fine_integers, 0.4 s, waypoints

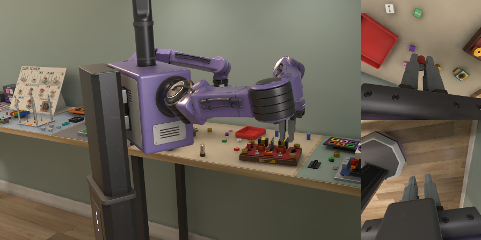R 391 -290 183, 0 0 -100, 59 -81 0, 16. L 505 294 119, 0 0 -100, -79 62 0, 14. Base. Camera -407 -1224 600, 40 87 -28, 90 -43 -5
39062,-29021,18350,29861,9739,-4,1572,50509,29403,11910,-13712,28257,46,1445,0,0,0

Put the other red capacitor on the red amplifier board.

38941,-29198,18323,29886,9608,39,1572,50541,29226,11887,-13708,28252,72,47,1,0,-1961
